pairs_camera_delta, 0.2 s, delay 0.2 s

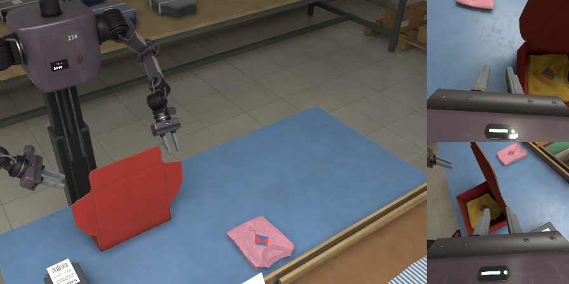R -494 127 1497, 75 36 55, 20 67 -71, 29. L -162 30 1873, 31 95 0, -83 27 -49, 29. Base. Camera 1350, -1 -80 -60

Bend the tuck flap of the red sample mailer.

R: position x=+41 y=-18 z=-16 rotation rx=-4.2 ry=-10.7 rz=-9.5 | base forward=+0 left=+0 turn_left=+0.0
